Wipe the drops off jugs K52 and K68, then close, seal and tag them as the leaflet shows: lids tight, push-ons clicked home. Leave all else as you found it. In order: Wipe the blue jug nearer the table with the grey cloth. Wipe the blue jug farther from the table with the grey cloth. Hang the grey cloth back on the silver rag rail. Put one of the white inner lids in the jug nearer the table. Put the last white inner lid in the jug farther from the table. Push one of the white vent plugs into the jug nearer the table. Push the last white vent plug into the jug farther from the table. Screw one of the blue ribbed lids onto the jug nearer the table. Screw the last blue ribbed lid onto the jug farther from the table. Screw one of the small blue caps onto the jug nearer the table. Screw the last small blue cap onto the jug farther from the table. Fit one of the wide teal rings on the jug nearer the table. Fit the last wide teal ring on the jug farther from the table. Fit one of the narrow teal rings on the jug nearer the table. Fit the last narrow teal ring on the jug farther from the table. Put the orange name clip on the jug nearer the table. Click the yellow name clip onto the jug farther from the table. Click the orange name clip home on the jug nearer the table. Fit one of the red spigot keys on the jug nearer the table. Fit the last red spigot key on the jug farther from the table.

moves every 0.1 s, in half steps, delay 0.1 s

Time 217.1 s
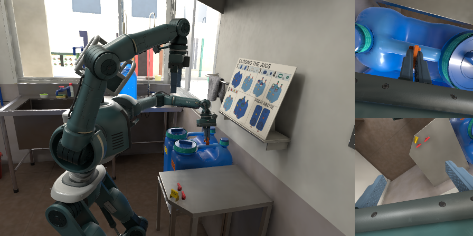C518 R497540465501600500514499599110e443515423 L550638569510594467404501474005e473587605

L500494500e498490499
L498484504494500499500
L497480505482500495500
L496488512472500492500
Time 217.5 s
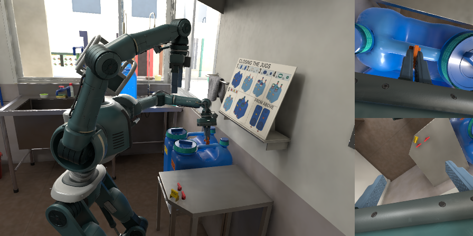C518 R498541465500600500514500599110e443514423 L550635570510593465404500474005e471586606

L496494512468500492500
L496494512468500492500
L496494512472500492500
L499496506483500493500
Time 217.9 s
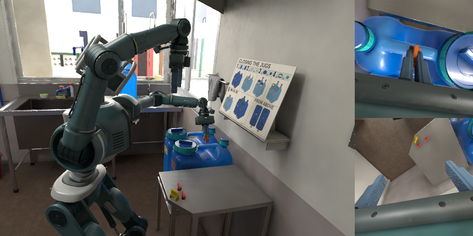C518 R498540465500600500514500599110e443514423 L550634572515582445404500474005e466588609

L501500503
hold
hold
hold
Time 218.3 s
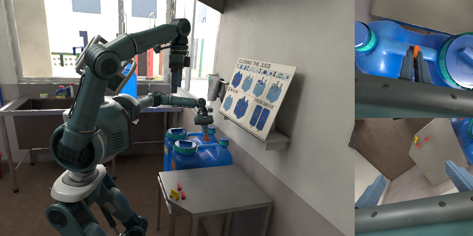C518 R498540465500600500514500599110e443514423 L550633573517579441404501473005e466588609

hold
L498502499
hold
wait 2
L501518489469502495500
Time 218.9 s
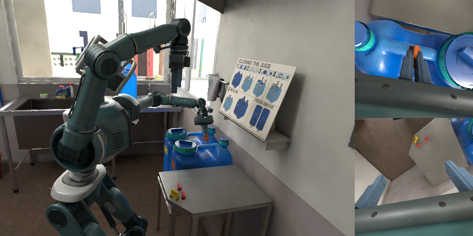C518 R498540465500600500514500599110e443514423 L549633573517579441404501473005e465588609

L500530482440502489500
L505526487454500489500
L506510488485498494500
L506502485514500503500
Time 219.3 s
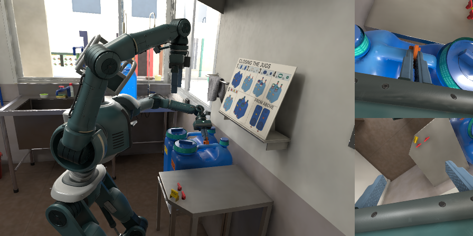C518 R498541465500600500514500599110e443514423 L550638571521559422403499474005e465592609

L506506480530502507500
L506508480534500509500
L505512482532500508500
L503516486522502505500
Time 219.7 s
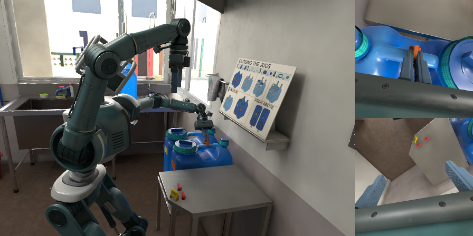C518 R497540465500600500514500599110e443514423 L550639569517576437404499474005e467590608

L501520489510500503500
L498520495502500501500
L496524498
L496530500
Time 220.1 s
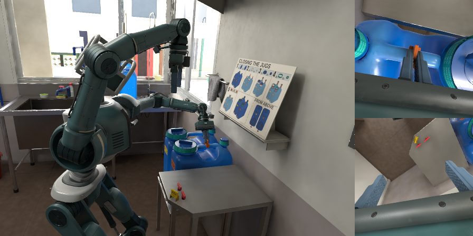C518 R497540465501600500514500599110e443514423 L550641568516581443403501474005e468590608

L493536501
hold
hold
L496528498
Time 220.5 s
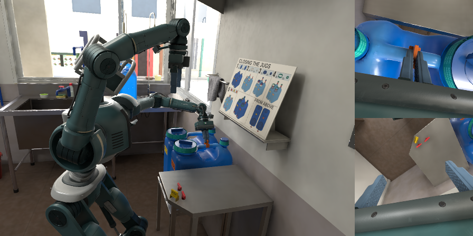C518 R497541465501600501514499599110e442514423 L550641568517580443403502474005e468590608

L499518497
L501510494
L504502493
hold
hold
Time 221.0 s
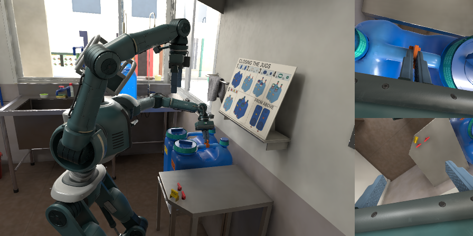C518 R497541465500600500514500599110e443514423 L551641568515581443403500474005e468590607

L501500494
hold
L501498494
L501484494
L501470494496500498500
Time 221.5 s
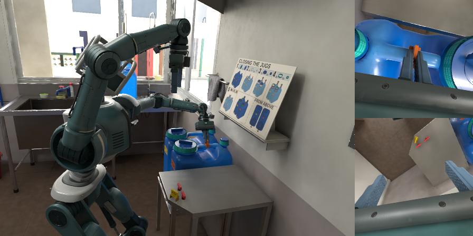C518 R498541465500600500514500599110e443514423 L550640568515581443403499474005e468590607

L502468496490500497500
L500474500480500494500
L498484508474500493500
L495490513468500492500
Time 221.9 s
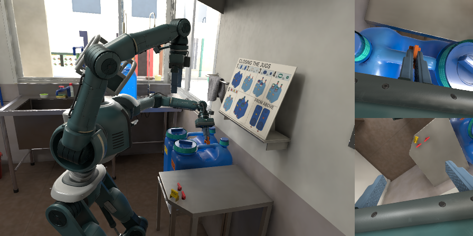C518 R498541465500600500514500599110e443514423 L550635568517573434403500474005e466590608

L497492514468500492500
L498494512472500492500
L499496506484500496500
hold
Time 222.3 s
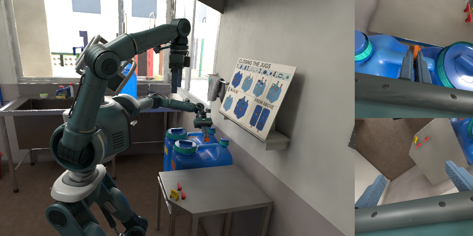C518 R498541465500600500514500599110e443514423 L550633571521558421403499474005e465592609

hold
hold
L496520503532500508500
L496536507558500515500
L501526503545500510500e513484496
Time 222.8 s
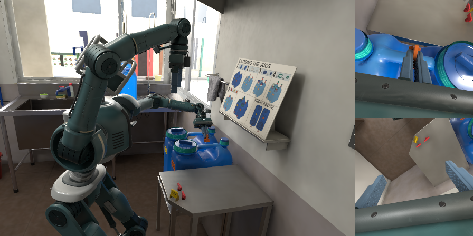C518 R498541465500600500514500599110e443514423 L549636571518570431403499474005e466590609

L504510493521500504500
L503506490519500503500
L504508488530500507500
L504512488537500511500
